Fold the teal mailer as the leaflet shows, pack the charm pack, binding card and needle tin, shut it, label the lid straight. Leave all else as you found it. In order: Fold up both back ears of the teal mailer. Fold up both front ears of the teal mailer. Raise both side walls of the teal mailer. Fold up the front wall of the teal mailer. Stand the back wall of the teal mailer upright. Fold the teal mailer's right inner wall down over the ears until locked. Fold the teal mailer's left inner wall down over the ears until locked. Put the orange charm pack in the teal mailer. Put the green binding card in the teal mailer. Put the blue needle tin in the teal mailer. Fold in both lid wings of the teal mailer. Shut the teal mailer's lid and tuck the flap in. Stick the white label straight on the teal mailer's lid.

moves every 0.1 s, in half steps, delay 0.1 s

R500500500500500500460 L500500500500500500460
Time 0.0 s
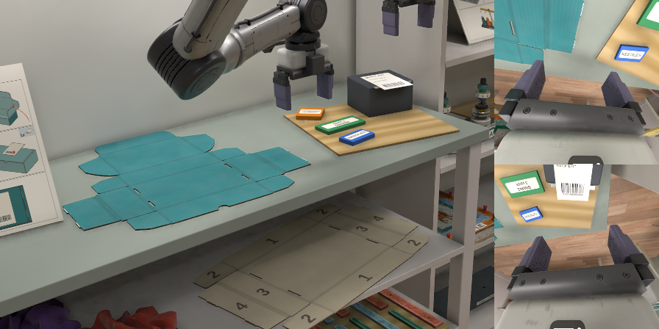C523 R585595661500600500583500556094e662553633 L523617611500600500583500556094e472576548

R479508483500500500460 L484498489500500500460
R448524455500500500460 L458496473500500500460
R424534435 L437496460
R417536429500500500460 L433494455
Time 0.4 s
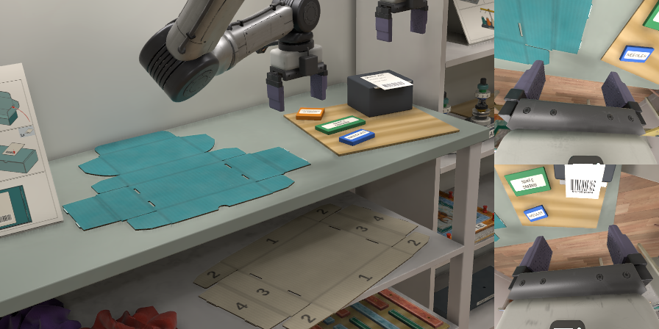C523 R576599653500600500583500556082e655560632 L516617606500600500583500556085e466575542

R421534434500500500460 L436494458500500500460
R423534433500500500466 L437494460500500500464
R422536431 L436494458
R420536432 L436494458e452478449
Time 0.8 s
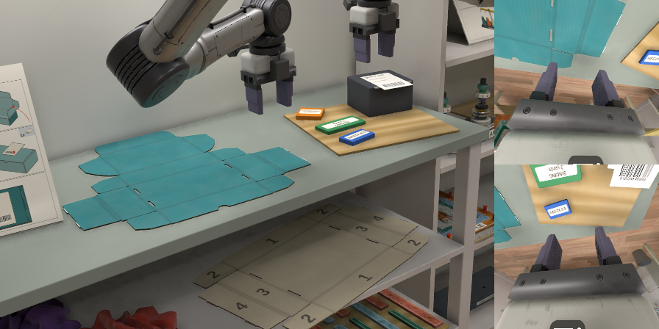C523 R559607639500600500583500556046e640572629 L502615597500600500583500556049e455572530

R421534434 L436494458e454474448
R421534434 L437494460
R443526449 L454496470
R476512475 L478500485
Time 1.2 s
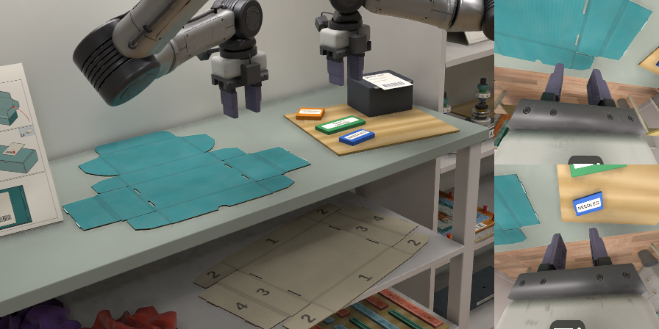C523 R543614625500600500583500556039e624581624 L489614589500600500583500556040e447568520

R499502498 L500500500
hold
hold
B500505500
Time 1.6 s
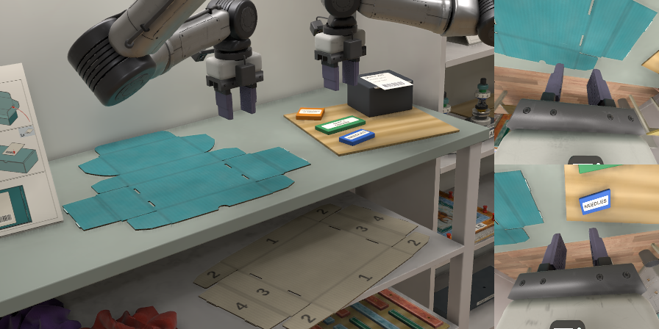C523 R543614625500600500583500556039e624581623 L489614589500600500583500556040e447567519

B500516500
B500531500
B500545500
R494500496 B500554500
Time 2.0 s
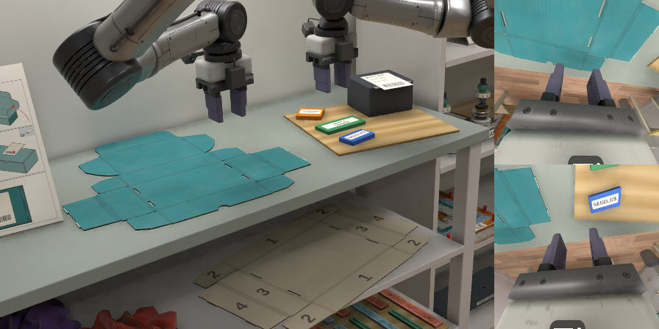C523 R534614619500600500583500556039e614581617 L480614583500600500583500556040e437567513

B500558500
B500555500
B500547500
B500535500
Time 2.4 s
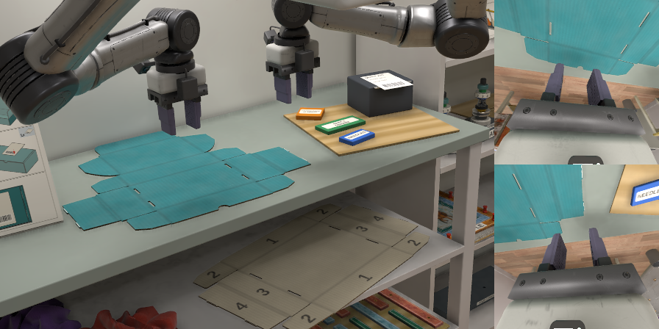C523 R514614605500600500583500556039e595581604 L460614569500600500583500556040e418567500

B500520500
hold
hold
hold
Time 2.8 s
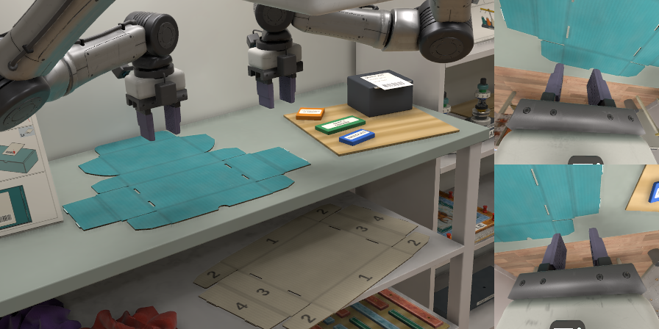C523 R510614603500600500583500556039e591581601 L456614567500600500583500556040e413567497

hold
hold
hold
hold
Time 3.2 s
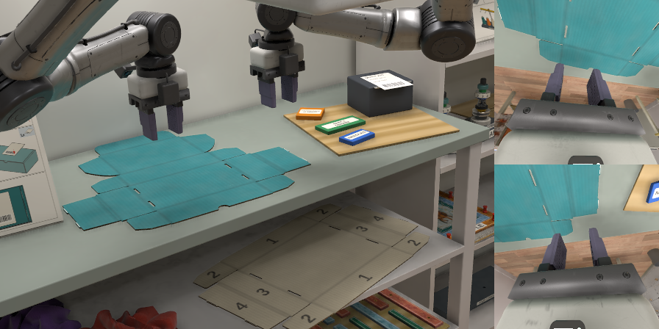C523 R510614603500600500583500556039e591581601 L456614567500600500583500556040e414567497

E506500
E526501
E557503
E592505
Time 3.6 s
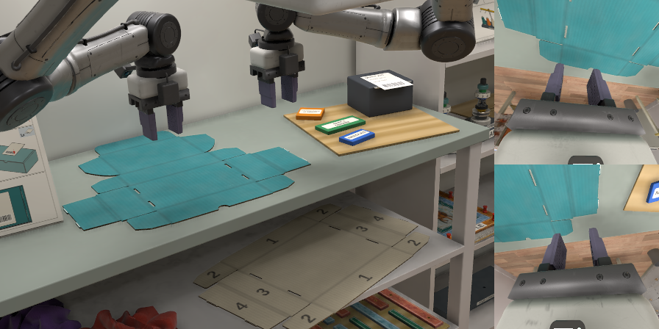C523 R510614603500600500583500556039e591581601 L456614567500600500583500556040e414567497

E620507
E636508
E639508
E627507
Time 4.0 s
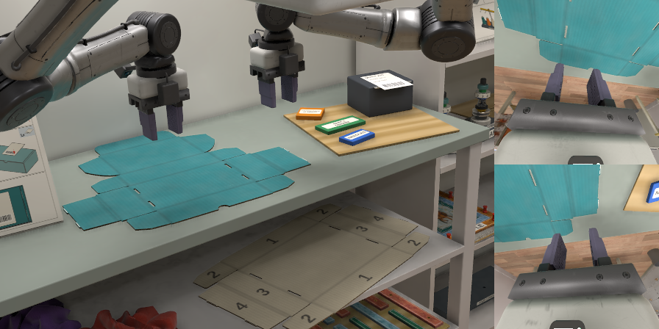C523 R510614603500600500583500556039e591581601 L456614567500600500583500556040e413567497

E602506
E567504
hold
hold
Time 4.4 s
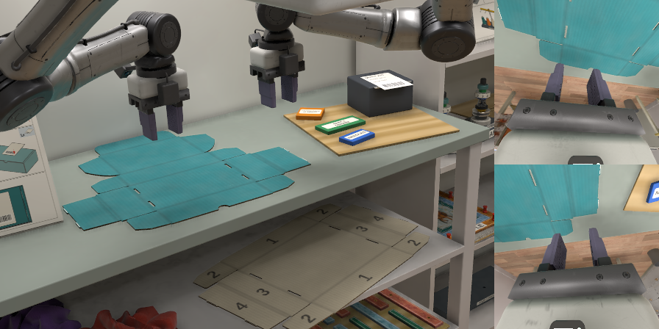C523 R510614603500600500583500556039e591581601 L456614567500600500583500556040e413567497

hold
hold
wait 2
R475514527499502502500 L464514522501502498518
R449530550498504503500 L427528545502504497500
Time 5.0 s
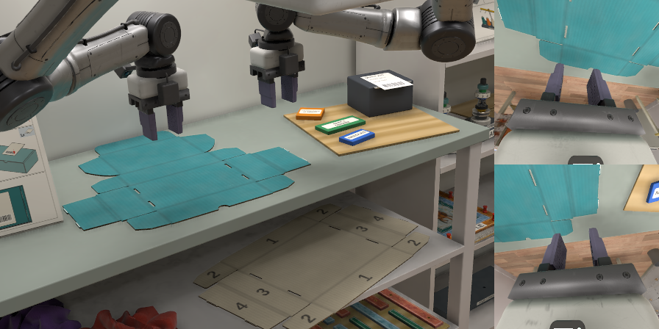C523 R510614603500600500583500556039e589581601 L456614567500600500583500555040e413567497

R436538563497504505500 L406536557502504497500
R441542559497504505500 L413540555503504495500
R448550556499504504500 L422548549503504495500
R447556554499504504500 L420556547502504497500
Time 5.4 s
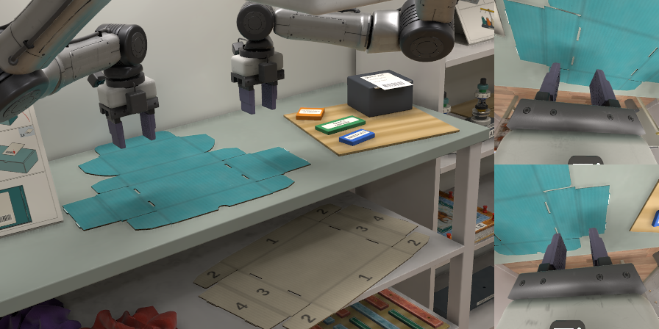C523 R498623616498600497585503553039e578580603 L437623578504600502585496553058e412565501

R451560549498504506500 L423562547504504498500
R457560543498504506500 L433562542504504498500
R475540527 L462542525
L487516508
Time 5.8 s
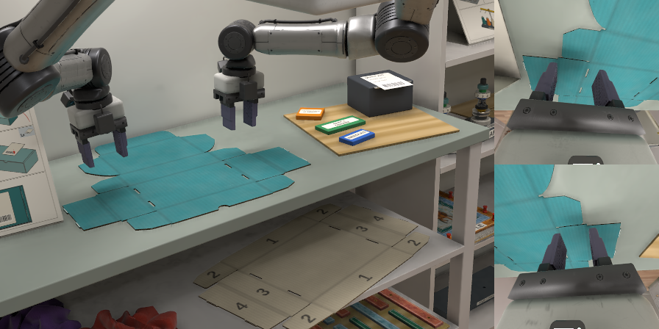C523 R488636626494600496586507550039e567580602 L422635587506600503586493551058e416566508

R500502500
hold
L500500500
hold
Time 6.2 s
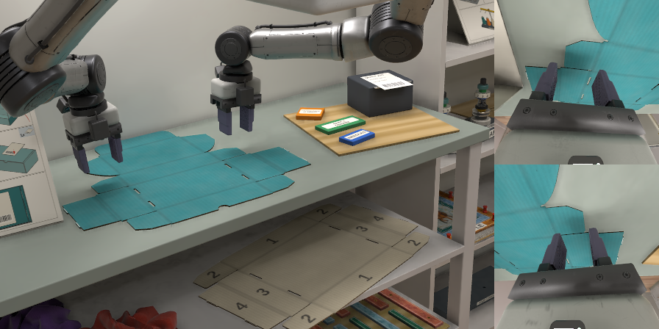C523 R487636626494600497586507550039e567580602 L422636588506600503586493550058e416566508

R500522500 L500522500
R500562500 L502562501
R500574500 L503576499
R503554499 L503554499
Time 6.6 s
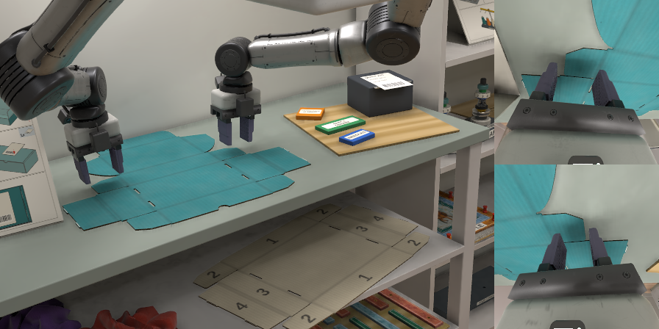C523 R487646626494600496586507550039e565581600 L422646588506600503586493550058e420569511

R499524502 L499524502
R499510502 L499510502e499498504
L499510502501502498500
hold
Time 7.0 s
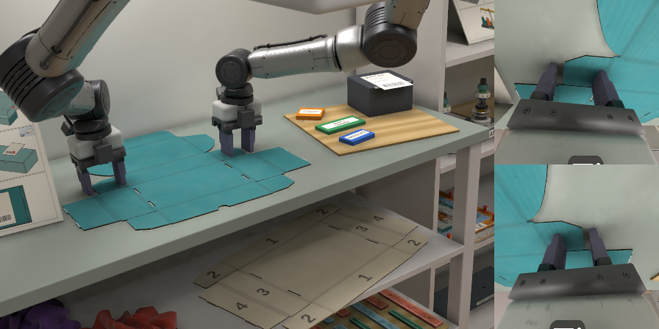C523 R488648626495600497586506550040e564581599 L422648588505600503586494551058e421569512

hold
R494506498 L502504504
R489502495 L509502508
R479500491 L518500512
R476502486 L525502517
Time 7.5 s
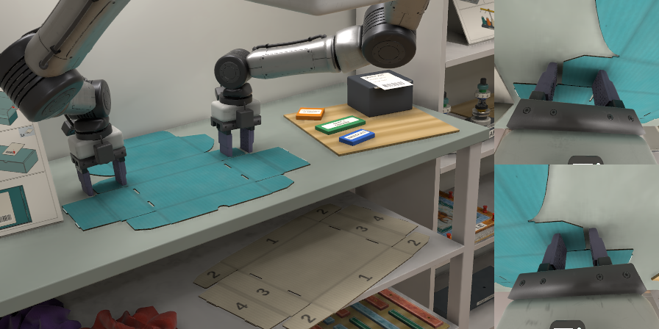C523 R486648625495600497586506550040e562582599 L423648589505600503586495551058e421570512

R482502491499500502500 L519502511
hold
hold
R505498489 L531498504
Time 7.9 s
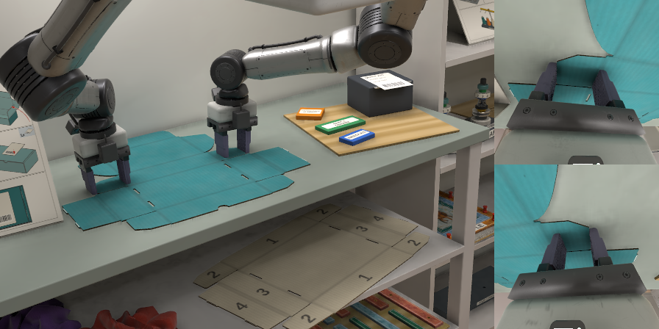C523 R485648625495600497586505550040e561582598 L424648589504600502586495550059e421570513

R523494487499500502500 L549494502502500497500
R537492484 L560492500
R533488483e544502506 L559490501
R513480487499500502500 L543482505501502498500
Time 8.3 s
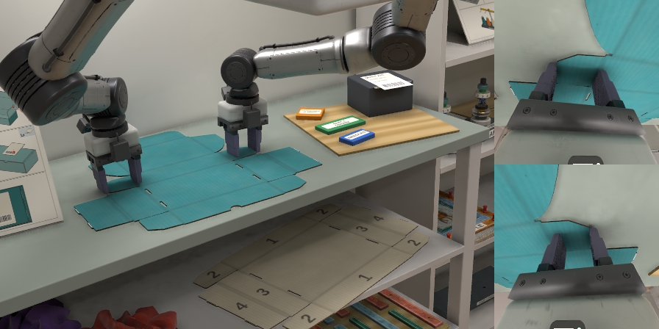C523 R493647624496600498586504550041e570583599 L432647588504600502586496551060e422571511

R493474488501500498500 L528474509499502502500
R480468487502500497500 L523468513499500502500
R475466483501498498500 L527468513499500502500
R470468480501498498500 L534468518499500502500
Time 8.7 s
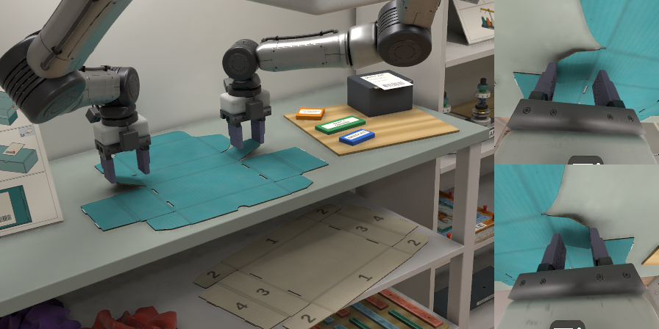C523 R493641622501600500587499550041e570581601 L435641589500600500586501551059e421570512

R467472478502500497500 L537472520498500503500
R463478476502500497500 L540480522498502503500
R465486477 L537486520
R489492491493498510500 L514492507507500490500
